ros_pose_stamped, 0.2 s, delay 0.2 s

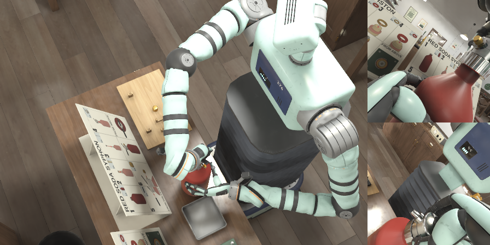R 378 77 261, 0 -1 -100, -96 -28 0, 36, tips 13 14 104, 18 62 105, 3 63 104. L 376 94 148, 26 -96 -9, -96 -26 0, 81, tips 13 16 101, 18 -92 103, 3 -91 105. Base. Camera 661 491 1677, -19 -35 -91, -90 44 2
right_pose: {position: {x: 0.3775, y: 0.0767, z: 0.2607}, orientation: {x: 0.800, y: -0.600, z: 0.003, w: 0.001}}
right_gripper: {position: 0.0360}
right_thumb: {thumb_x: 0.0133, thumb_y: 0.0140, thumb_z: 0.1044}
right_index: {index_x: 0.0177, index_y: 0.0619, index_z: 0.1054}
right_middle: {middle_x: 0.0030, middle_y: 0.0633, middle_z: 0.1044}
left_pose: {position: {x: 0.3763, y: 0.0936, z: 0.1477}, orientation: {x: 0.586, y: -0.448, z: 0.536, w: 0.410}}
left_gripper: {position: 0.0806}
left_thumb: {thumb_x: 0.0128, thumb_y: 0.0163, thumb_z: 0.1005}
left_index: {index_x: 0.0176, index_y: -0.0916, index_z: 0.1033}
left_middle: {middle_x: 0.0034, middle_y: -0.0907, middle_z: 0.1048}
base: {forward: 0.0000, left: 0.0000, turn_left: 0.000}

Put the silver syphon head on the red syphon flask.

right_pose: {position: {x: 0.3780, y: 0.0766, z: 0.2586}, orientation: {x: 0.800, y: -0.600, z: 0.006, w: 0.000}}
right_gripper: {position: 0.0214}
right_thumb: {thumb_x: 0.0126, thumb_y: 0.0361, thumb_z: 0.0994}
right_index: {index_x: 0.0169, index_y: 0.0484, index_z: 0.1022}
right_middle: {middle_x: 0.0039, middle_y: 0.0554, middle_z: 0.1030}
left_pose: {position: {x: 0.3763, y: 0.0926, z: 0.1472}, orientation: {x: 0.587, y: -0.448, z: 0.536, w: 0.410}}
left_gripper: {position: 0.0768}
left_thumb: {thumb_x: 0.0130, thumb_y: 0.0088, thumb_z: 0.1025}
left_index: {index_x: 0.0176, index_y: -0.0847, index_z: 0.1062}
left_middle: {middle_x: 0.0034, middle_y: -0.0869, middle_z: 0.1055}
